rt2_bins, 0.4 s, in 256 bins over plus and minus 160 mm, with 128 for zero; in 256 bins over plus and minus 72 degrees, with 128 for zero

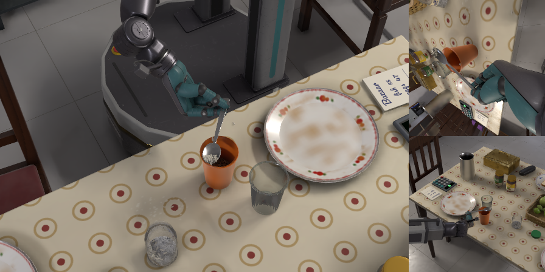R 240 606 118, -69 72 4, 17 22 -96, 0, tips 15 43 122, 23 56 121, 7 52 123, -8 29 64, -17 31 57. Camera 671 1319 1243, -27 -49 -83, -88 48 0

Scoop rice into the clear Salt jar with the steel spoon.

0 196 153 127 128 128 138 255 128 128 128 128 128 128 128 128 128 128 128 128 128 128 128
